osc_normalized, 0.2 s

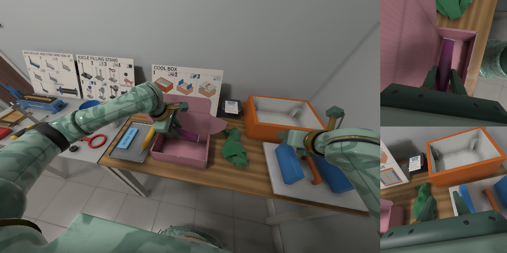R 496 -278 218, 71 1 -71, 0 -100 -1, 45. L 474 135 176, 24 -30 -92, -97 1 -25, 32. Base. Head 11 49. Camera 152 16 587, 65 13 -75, 20 -98 0

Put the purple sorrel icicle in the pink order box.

[0.000, 0.000, 0.000, 0.000, 0.000, 0.000, 0.19, 0.039, -0.043, -0.118, 0.000, 0.000, 0.000, 1.00, 0.000, 0.000, 0.000, 0.000, 0.000]
